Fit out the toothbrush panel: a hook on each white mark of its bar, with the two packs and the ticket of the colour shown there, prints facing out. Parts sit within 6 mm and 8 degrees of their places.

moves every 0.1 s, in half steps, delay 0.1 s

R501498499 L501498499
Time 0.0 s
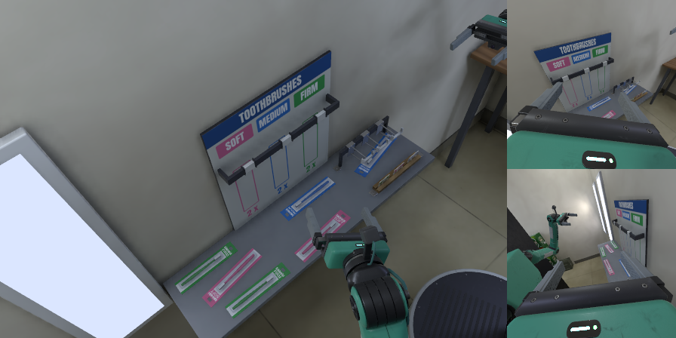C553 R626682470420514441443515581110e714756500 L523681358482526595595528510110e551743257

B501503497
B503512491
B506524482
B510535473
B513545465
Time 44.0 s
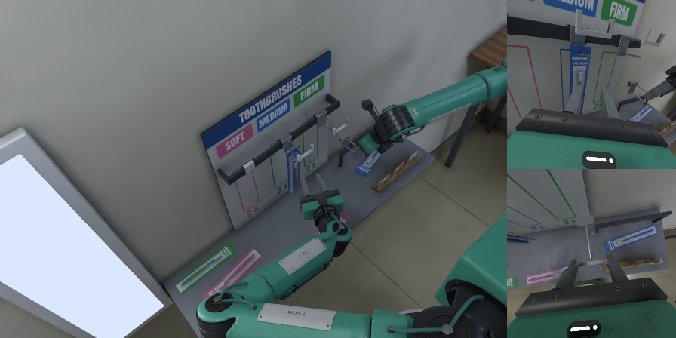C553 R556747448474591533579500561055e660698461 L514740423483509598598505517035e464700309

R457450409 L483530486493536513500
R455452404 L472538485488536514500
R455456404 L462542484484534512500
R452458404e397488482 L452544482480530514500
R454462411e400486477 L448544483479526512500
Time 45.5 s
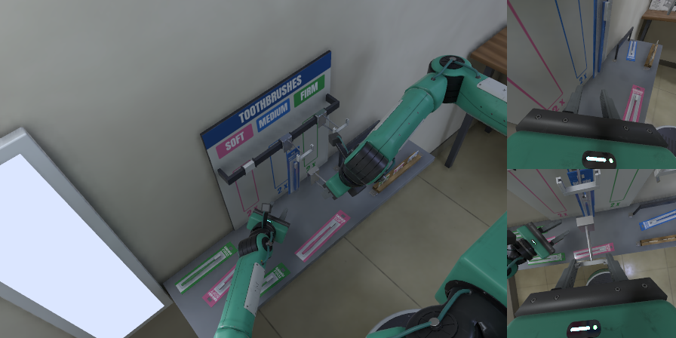C553 R526723399475591533579500561055e606684450 L487764413529548583588521457035e464710279

R404454478500500503500 L435538476469516516500e492484524
R403452494 L438538476467514518500
R404452507 L440534475467512521500
R405454514501500501500 L441534473468510522500
R420462515 L443532472468508522500
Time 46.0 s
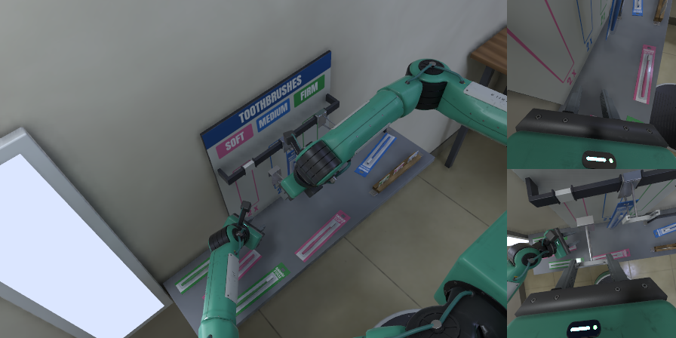C553 R500712395475591533579500561055e587674437 L470774407529574561578519440035e463706283

R440470516 L445532472468508522500
R466480513 L448528475470508523500
L451526475468508525500
L454522478470506526500
R506498500501500501500 L452520479470506526500
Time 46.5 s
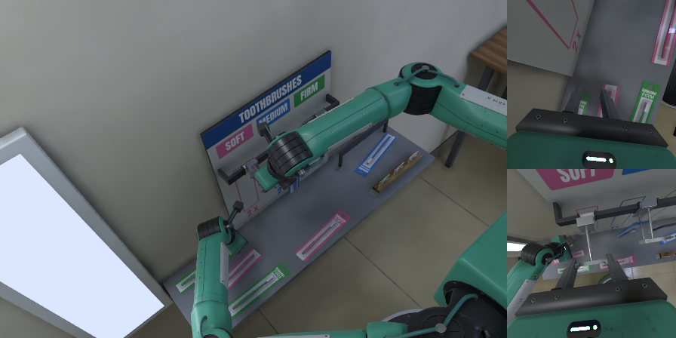C553 R488707397475591533579500561055e581669429 L454783399514594533569514429035e461701294

L452518479471506525500
L454514481471504528500
L458510482474504528500
L462506487474504528500
L468502489478502524500
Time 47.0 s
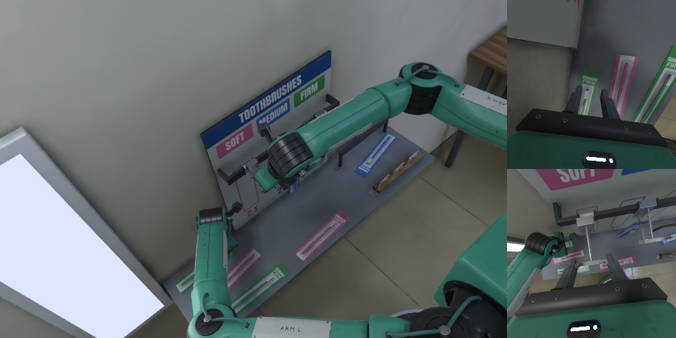C553 R488707397474591533579500561055e581669429 L442788394494599510564511424035e462698302

L477498494484502518500
L486496494490502513500
hold
hold
hold
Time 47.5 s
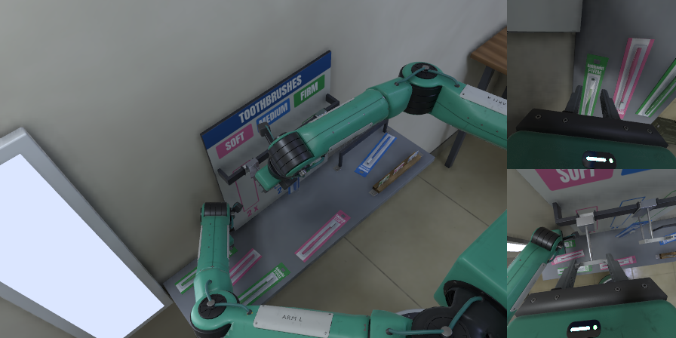C553 R488707397474591533579500561055e581669429 L438788393483598499561510422035e463697308

hold
hold
R504498501 L506498500
R507498502 L507496502
R506498500 L506496500
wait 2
R496498513499500499505
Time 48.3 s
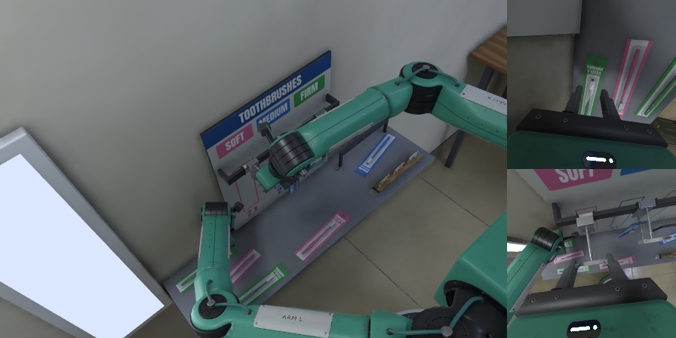C553 R488707398474591533579500561055e581669430 L438788393483599499561510422035e463697308

R488498525494500497500
R485500528494500497500 L503498500
R490502521
R494506511
R500512503500500500500
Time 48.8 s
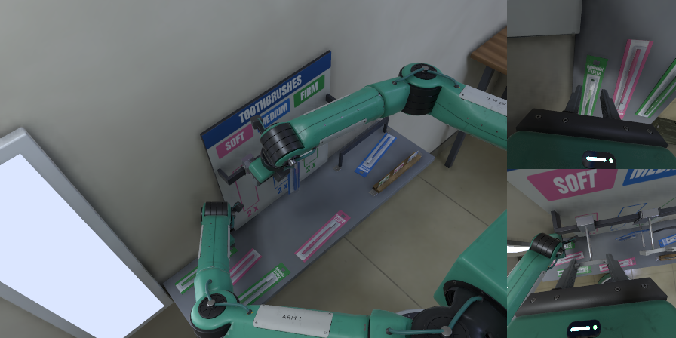C553 R485708403476592531579500561056e580670429 L438788394483599499561510422035e463697309

R503518500
R504520499501500501500
R504520499
R504518499501500501500
R504512499501500501500
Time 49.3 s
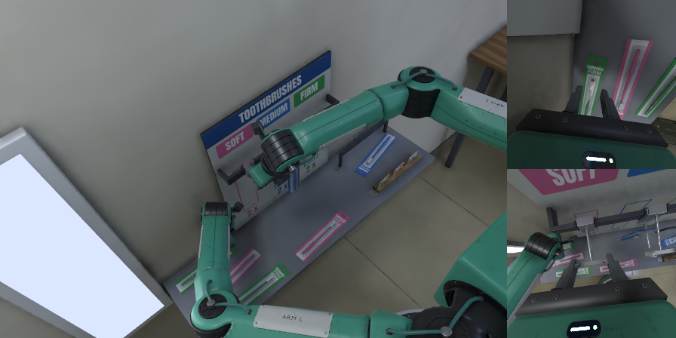C553 R484713403476592531579500561056e580672429 L438788393483599499561510422035e463697309

hold
hold
hold
R503498500500500500510 L499512499501498501500
L496528499503498500500e507514513
L496538499503500500500
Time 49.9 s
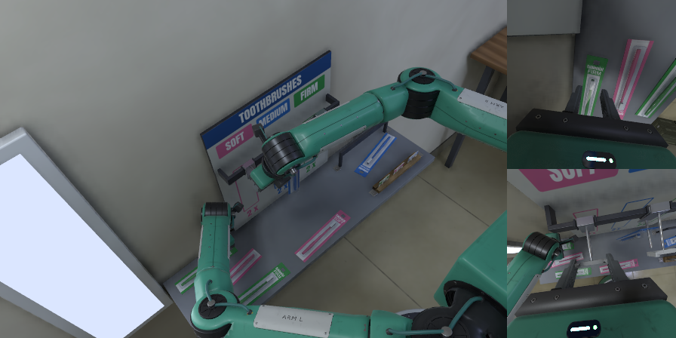C553 R484714403476592531579500561063e581673429 L438789393483598500562511422035e463697309

L496536499503500500497
L501534499
L501524499501500501497
L503512500
L501502499
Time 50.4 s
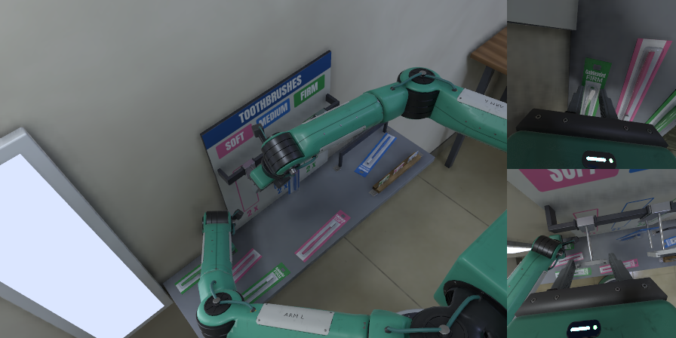C553 R484714403476592531579500561066e580673429 L437798393483598501562512422030e464702311

hold
L501496499500500500497
hold
L504496499500500500497
L504498499
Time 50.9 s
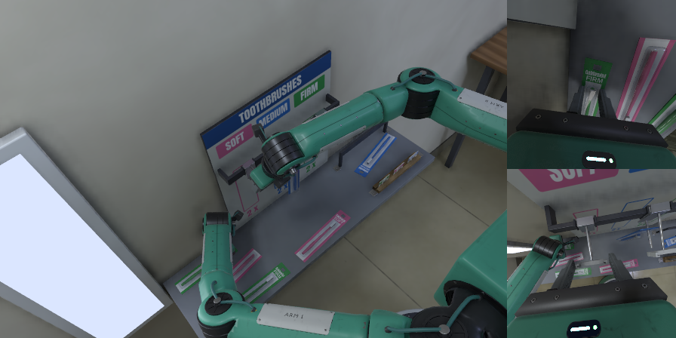C553 R484714403476592531579500561066e580673429 L436799393483598502562512422027e465702311

L503498500500500500497
hold
L503496500500500500497
hold
hold
R507474496 L503482497500498503500
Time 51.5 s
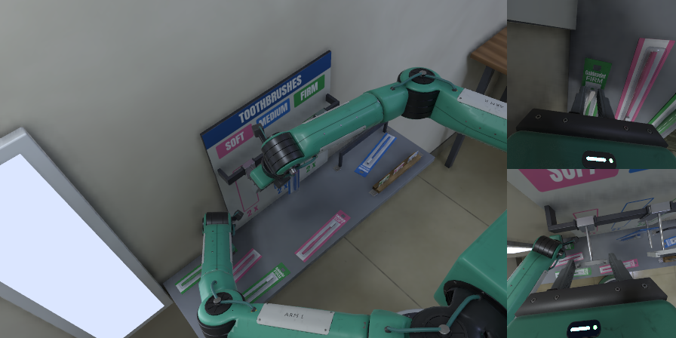C553 R484714403476592531579500561066e580673429 L437799393483599502562512422022e465702311

R511452492 L503468497500494506500
R513434488 L507462496503486511500
R519430488 L517466495505478517500
R533422496 L530466488508470517500
R554418510 L543462484511468514500
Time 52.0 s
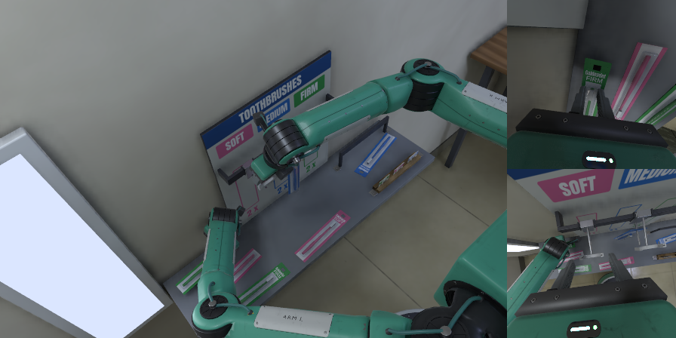C553 R487701401476592531579500562066e581667429 L439792392473596501570520431022e463698308

R576432527 L558458483514468512500
R591452540e567462555 L571456484517466512500
R597474549499500499500e581470561 L582456487520466509500
R598490553 L588456490521470505500
R598504556 L595454492524472502500
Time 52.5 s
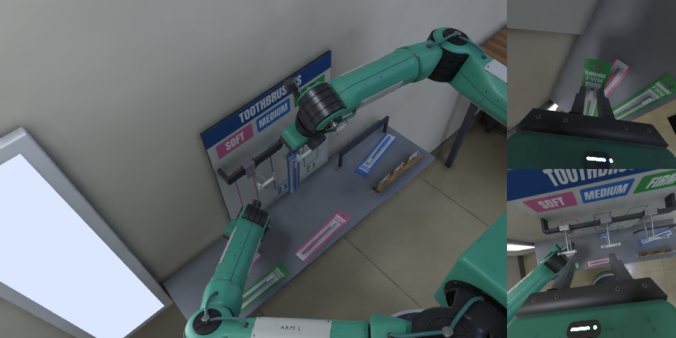C553 R510687412475592532579500562066e600657445 L458780388463592507585537461022e461695299

R598514556 L599452496528472501500e500502492
R597522554 L602454502528474501500e501504501
R597528554499500499500 L603452509530476499500e504510513
R592534553 L603452518530480499500e507516524
R591538551 L600454523531482501500e511522534
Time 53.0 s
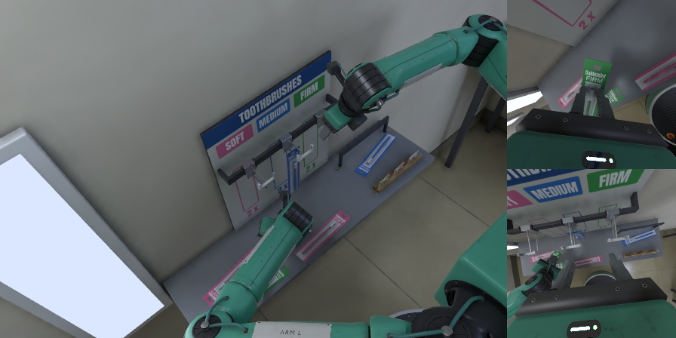C553 R532693425476592531579500562066e620661456 L481769389459589521589543490022e461696298

R590544550 L600454529533482499500e515526544
R588550548 L598454533533484499500e519528554
R587552544499500499500 L597452540534486498500e526530564
R585556543 L597454546535486499500e528528573
R583560540 L591456551535488499500
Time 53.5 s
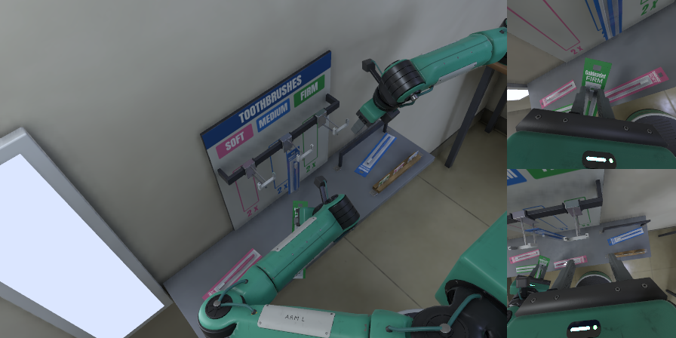C553 R555705439476592531579500562066e647670464 L507757399455580540589542516022e465703310

R581564538 L587456555535490499500e538512586
R580566534 L581458561538490499500e536478598
R577570531e595546483 L574458562538490499500e538450605
R574572528 L565462565538490499500e543442603
R574576525 L558464566538492499500e548438596
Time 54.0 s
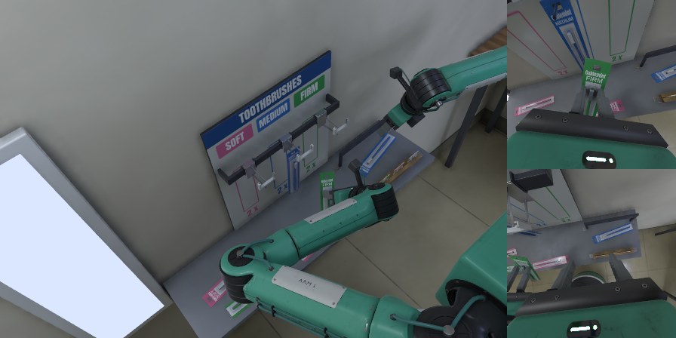C553 R575724450476592531579500562066e674681462 L528746415450563560587532538022e474701335

R573576521 L550466563538492499500e552434589
R570578518 L541468560535490499500e558422586
R568580515 L533470557535490499500e568418582
R569582514 L526472556537488501500e572422575
R568582510 L516478548537488501500e575436567
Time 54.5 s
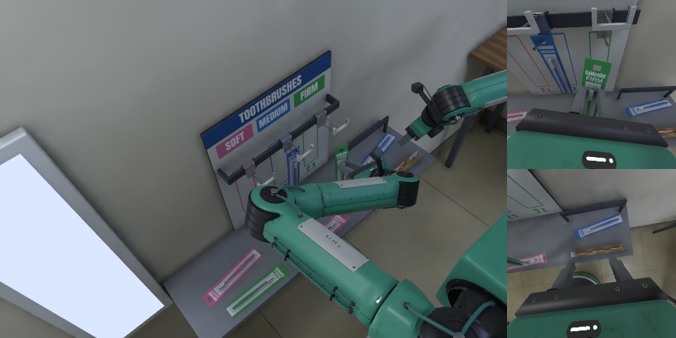C553 R594745456476592531579500562066e697687454 L540738433444539573582517554022e489682359

R565582507 L508482543535486502500
R565586504500498500500 L501484535534484503500e568472545
R564586503 L495488527530484505500e566480539
R562582501 L494490517524488505500e549488528
R558576500 L493494507517490503500e529502516
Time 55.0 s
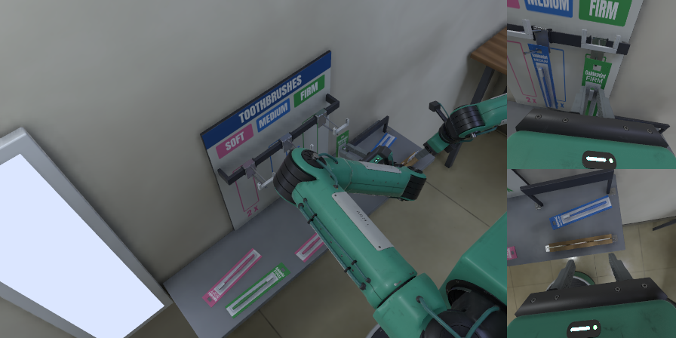C553 R611769459476592530578500562066e712690445 L542734443433514573574501567022e507671373

R544560497 L494496500
R531542495 L497500497501498501500
R516518496
hold
hold
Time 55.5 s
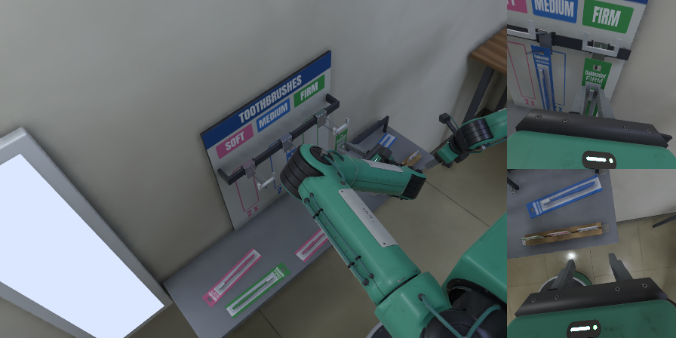C553 R620781460476592531578500562066e718690441 L541734444431510572572499570022e511671376

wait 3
R497496497 L497500494
R494496497
L496498496
hold
hold
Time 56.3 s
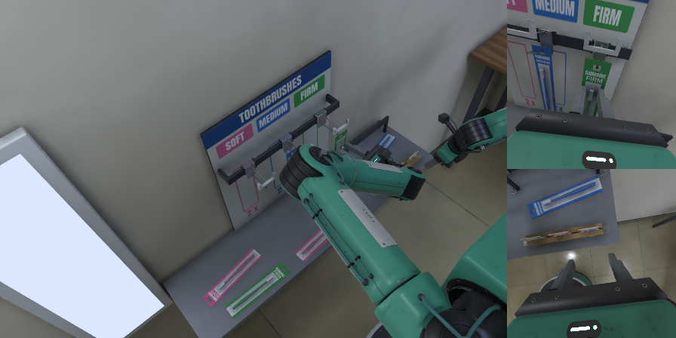C553 R619781460476592531578500562066e717690442 L540734444431510572572499570022e511671375

L500498497
L496502504e506498503
L491506511501498499500e515492507
L486504517e520482509
L483500522
L478500526
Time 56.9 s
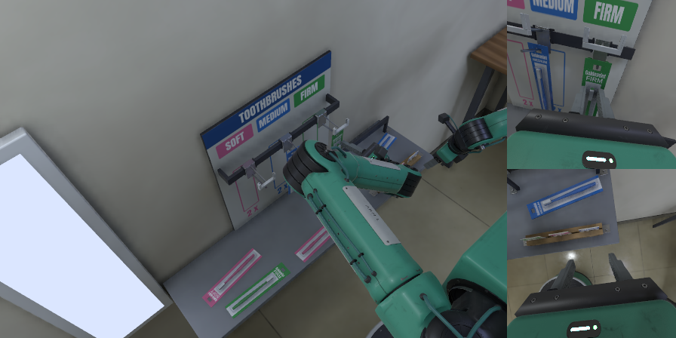C553 R619781460476592531578500562066e717690442 L538735447430510571571498570022e513669376

L473500529
L475502526
L483504519
L491502508
hold
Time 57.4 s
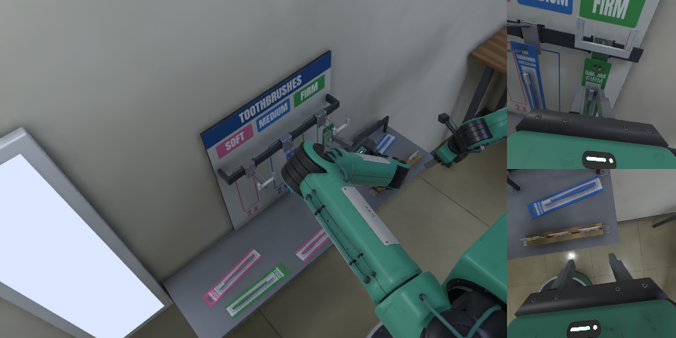C553 R619781460476592531578500562066e717690442 L532736454430510571571498570022e512669376

hold
R488502511499500499500 L499498496500500500513
R478506526497502497500
R471508539497502497500
R471510542497502497500
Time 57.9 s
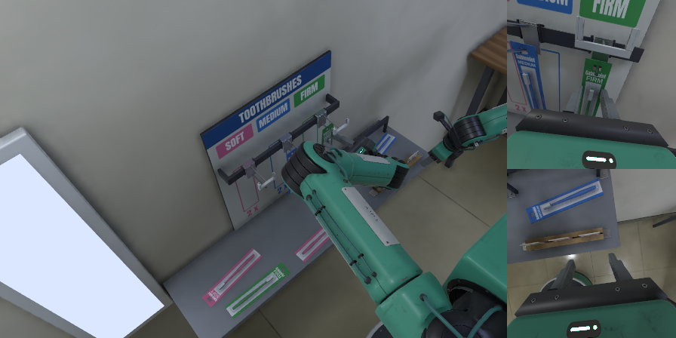C553 R616782463477593529579500561066e715691443 L532736454430510571571498570035e512670376

R470510540
R471510539499500499500
R477512531497500497500
R481518524
R491524511 L500498497
